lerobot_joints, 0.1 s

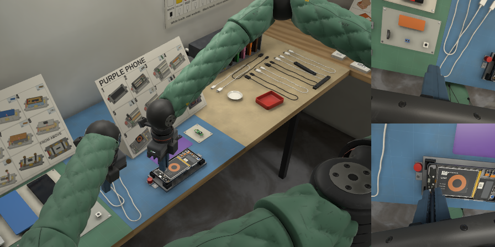R joints 101 1 -117 96 -81 62 68, 648 237 78, 0 1 -100, 38 -92 -1, 9. L joints 88 78 -97 123 77 -77 50, 632 450 142, 15 1 -99, 7 -100 0, 0. Torso joints 735. Base. Camera -92 758 994, 59 -49 -64, -64 -77 0
{"right_j1.pos": 100.9, "right_j2.pos": 0.6, "right_j3.pos": -117.3, "right_j4.pos": 95.9, "right_j5.pos": -81.3, "right_j6.pos": 61.6, "right_j7.pos": 68.1, "right_grip.pos": 8, "left_j1.pos": 87.6, "left_j2.pos": 78.3, "left_j3.pos": -97.0, "left_j4.pos": 123.0, "left_j5.pos": 77.0, "left_j6.pos": -76.7, "left_j7.pos": 50.3, "left_grip.pos": 0, "t1.pos": 735.2, "forward.pos": 0.0, "left.pos": 0.0, "turn_left.pos": 0.0}

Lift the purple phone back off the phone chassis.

{"right_j1.pos": 101.6, "right_j2.pos": -0.2, "right_j3.pos": -118.5, "right_j4.pos": 95.7, "right_j5.pos": -80.4, "right_j6.pos": 60.4, "right_j7.pos": 93.8, "right_grip.pos": 0, "left_j1.pos": 87.6, "left_j2.pos": 78.3, "left_j3.pos": -97.0, "left_j4.pos": 122.9, "left_j5.pos": 77.0, "left_j6.pos": -76.7, "left_j7.pos": 50.2, "left_grip.pos": 0, "t1.pos": 734.9, "forward.pos": -0.1, "left.pos": 0.0, "turn_left.pos": 0.0}
